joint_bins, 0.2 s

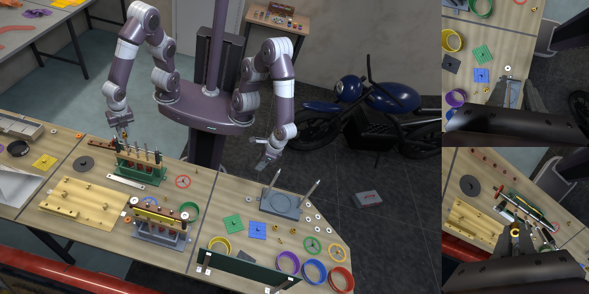R joints 17 6 12 127 0 34 -63, 333 -272 275, 1 0 -100, -72 70 -1, 18. L joints 37 2 22 122 11 42 45, 287 320 273, -1 -17 -99, -100 -1 1, 36. Torso joints 721. Base. Camera 976 208 1132, -64 -6 -77, -25 96 13

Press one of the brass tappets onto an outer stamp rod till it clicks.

128 128 128 128 128 128 128 1 128 128 128 128 128 128 128 97 128 128 128 128
